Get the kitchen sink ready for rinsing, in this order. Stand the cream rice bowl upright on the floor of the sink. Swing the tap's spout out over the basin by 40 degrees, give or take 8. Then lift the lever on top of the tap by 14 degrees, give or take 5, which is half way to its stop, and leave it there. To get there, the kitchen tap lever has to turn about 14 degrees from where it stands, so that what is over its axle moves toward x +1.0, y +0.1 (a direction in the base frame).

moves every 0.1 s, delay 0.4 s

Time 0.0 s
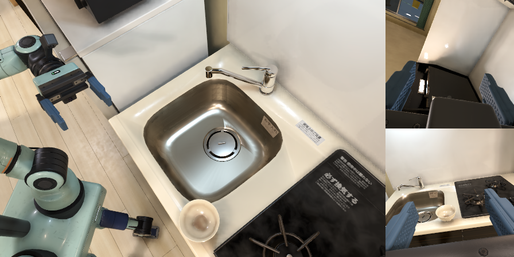C562 R412620214583507555555495417094e319604241 L430612320569507428569526568094e326607322

hold
L504507496503502499500
L511519490507504498500
L518531484512508497500
L523539479516510495500
L525542477519512494500
L524541478521513494500
L522540479521514494500
L520537480521514494491
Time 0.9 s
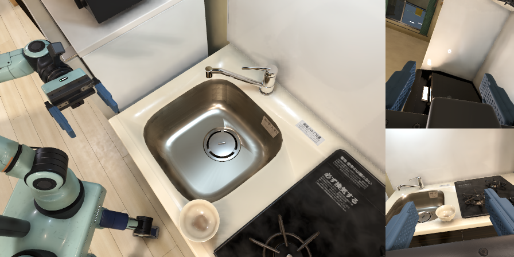C562 R412620214583507555555495417094e319604241 L434620316564512424574516565094e330605326

L519535482522514494500
L518533483522513494494
L518531485522513494500
L517531486521513493493
L516530486521514493500
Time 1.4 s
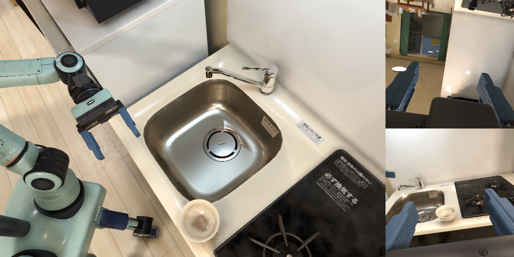C562 R412620214583507555555495417094e319604241 L442634308553527420584495554085e340602332

L515529487521514493495
L515528488522513494500
L514527489522513494494
L514526490522513494500
L514526490521514494495
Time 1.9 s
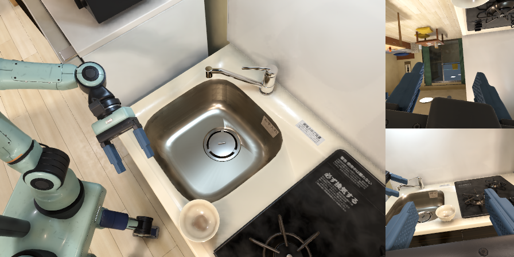C562 R412620214583507555555495417094e319604241 L448646302542546421591473533067e351600335

L514526491521514494500
L513525491521514493495
L513525492521513493500
L513525492521513493495
L513525493522513494500
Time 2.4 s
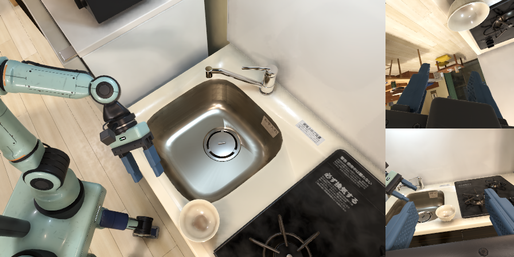C562 R412620214583507555555495417094e319604241 L454657298533564431591459506056e361599336

L513524493522513494500
L513524494522513494500
L513523494521513493500
L512523495521514493500
L512523495521514493497
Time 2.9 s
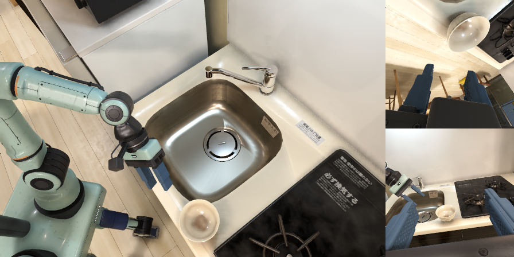C562 R412620214583507555555495417094e319604241 L459667294528579446585453476046e370599336

L512523495521514494500
L512522495521513494500
L512521495519511494500
L513522494516510495500
L511518495511507496500
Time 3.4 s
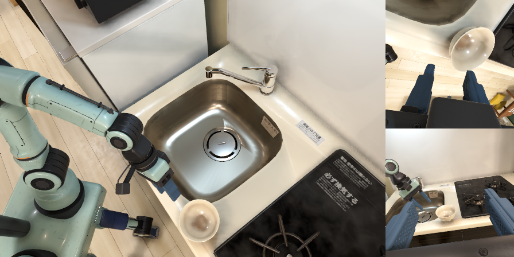C562 R412620214583507555555495417094e319604241 L463676292528589465574457448043e379599335

L507512496
hold
hold
hold
hold
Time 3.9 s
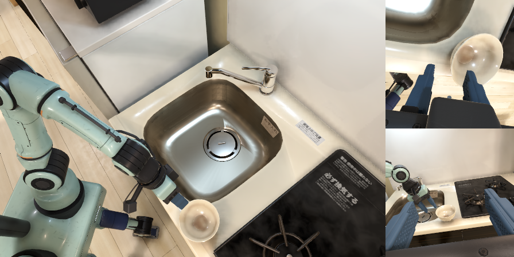C562 R412620214583507555555495417094e319604241 L468684290531593481562465430043e389601335

L503509499
L506518497
L509526495
L510528494
L509525494
L507521495
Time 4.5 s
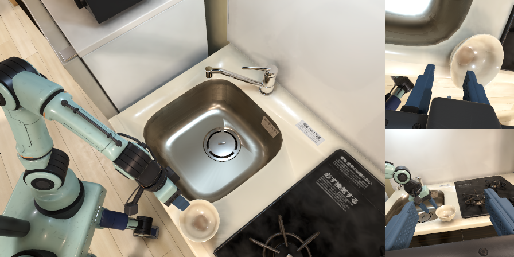C562 R412620214583507555555495417094e319604241 L469686289532593482561466429043e390602335

L505514496
hold
hold
L500500500500500500477
hold
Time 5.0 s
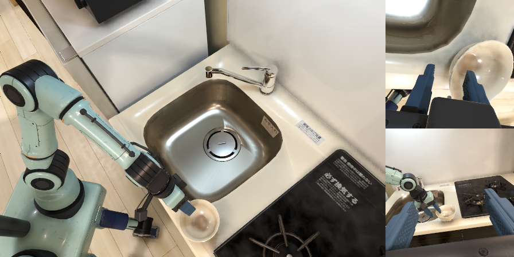C562 R412620214583507555555495417094e319604241 L472695287531593482562466429043e399605335

hold
hold
L500500500500500500480
hold
hold
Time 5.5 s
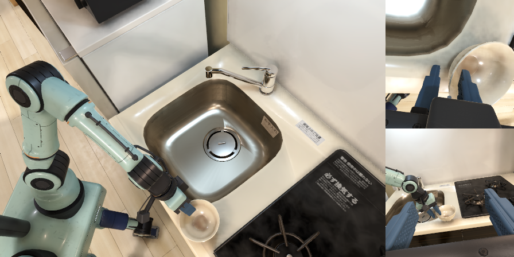C562 R412620214583507555555495417094e319604241 L473697287531593482561466429020e401606335

hold
L500500501
L500493501
L500485501
L501477500
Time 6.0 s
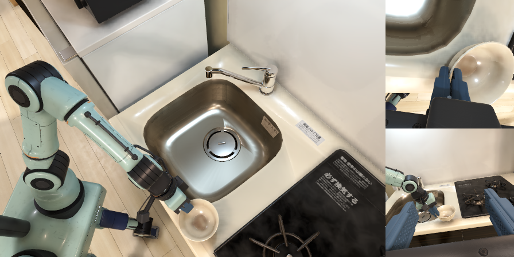C562 R412620214583507555555495417094e319604241 L473697287532593482561465429006e400606335

L500474499
L500479499
hold
L500494500
hold
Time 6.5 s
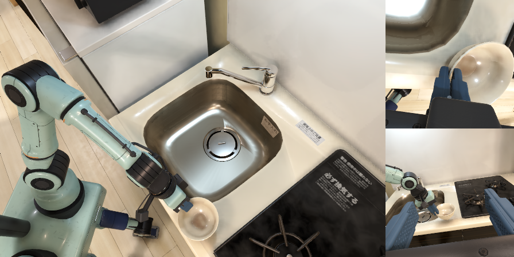C562 R412620214583507555555495417094e319604241 L473693287531593482562466429006e399605335

hold
hold
L502499514
L504499530
L506499549
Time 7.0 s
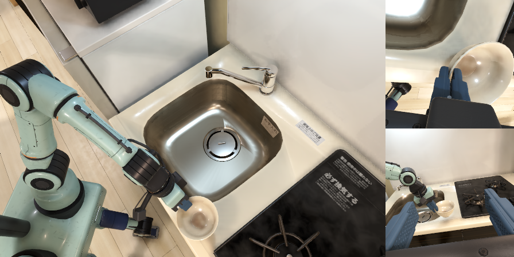C562 R412620214583507555555495417094e319604241 L473688287531593482562466429006e397604335

L508499562
L509501569
L509505571
L508512570
L508521568
L507532561
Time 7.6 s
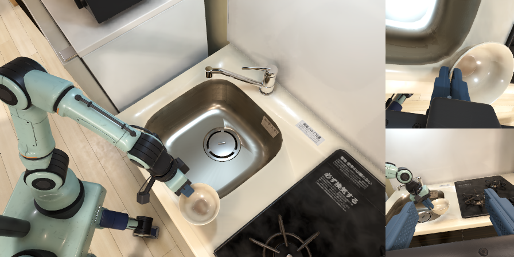C562 R412620214583507555555495417094e319604241 L475688299531593482562466429006e393603336

L507542554
L505552542
L504559532
L502564521
L500566513
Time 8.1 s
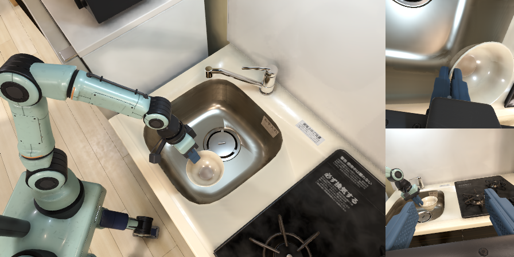C562 R412620214583507555555495417094e319604241 L479694325531593482562466429006e394605339

L499564506e530530520
L499560503
L500550500
L500539500
L500529499
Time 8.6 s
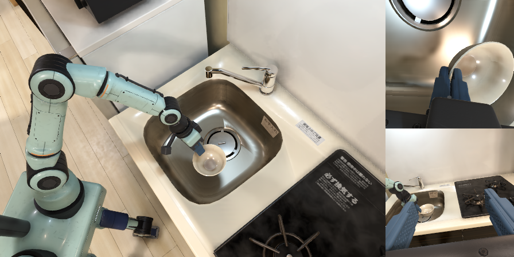C562 R412620214583507555555495417094e319604241 L481716338531593482562466429006e406613345

L500522500
L499514500
L500508500500500500538
hold
hold
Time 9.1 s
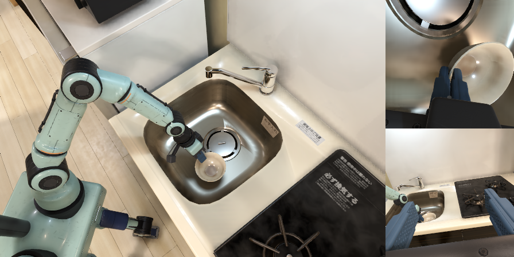C562 R412620214583507555555495417094e319604241 L481736339531593482562466429006e415623351

hold
hold
hold
L497487502501501500500
L494474504502503499503
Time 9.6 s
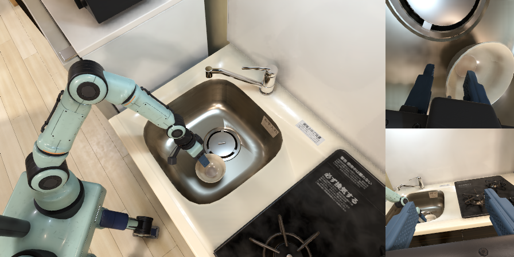C562 R412620214583507555555495417094e319604241 L481739339531593482562466429044e417625351

L493459509504507498500
L492451515506511498505
L495447524509515497500
L497447534511517496503
L499449542512518496500
L499451548511518496500
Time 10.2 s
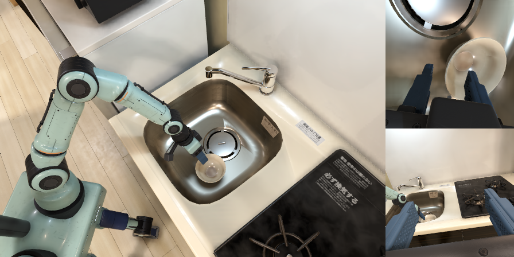C562 R412620214583507555555495417094e319604241 L479731340532593483558467426053e413621350

L500453553511518497500
L500455556510517497500
L500457558510515497500
L499459559509514497500
L499460560509514497500
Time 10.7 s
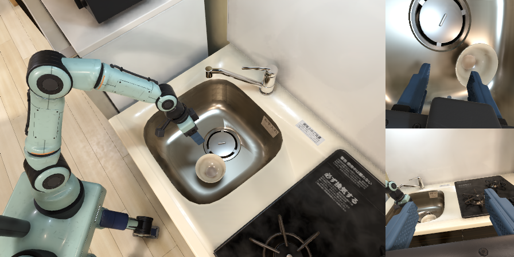C562 R412620214583507555555495417094e319604241 L479711355534594489538476411055e401612348

L500460560509514496500
L502461559509514496500
L506463557509514497500
L517472548508513497500
L528482537507512498500
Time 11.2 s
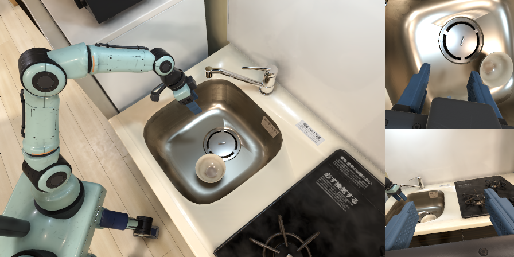C562 R412620214583507555555495417094e319604241 L479695378536593494517487402055e397610349

L534493522506509498500
L532499511504506498500
L522501504
L512501501
hold
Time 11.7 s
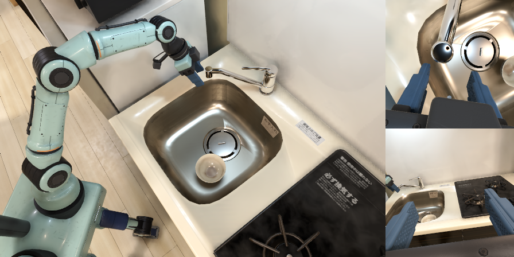C562 R412620214583507555555495417094e319604241 L485683397539592497499497400055e401616355

hold
hold
hold
L499500503500501500488
L499500505500502500466
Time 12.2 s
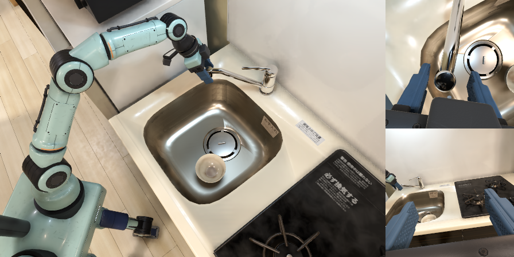C562 R412620214583507555555495417094e319604241 L492683398541591498495500400055e406622358

L499501505
L499501503500502500500
hold
L499501500500500500493
L499501494500497500504
L499501488500493501500
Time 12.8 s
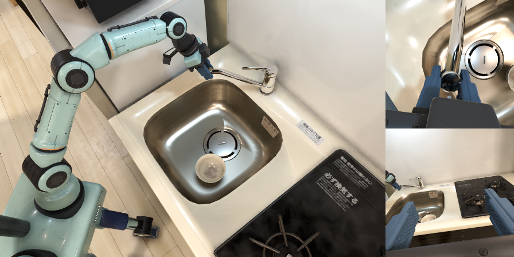C562 R412620214583507555555495417094e319604241 L492683399541591497494500400027e407622359

L500501479500488501500
L501501473500485501500
L503501469500483500500
L504501467500483500500
L506501467500483500500
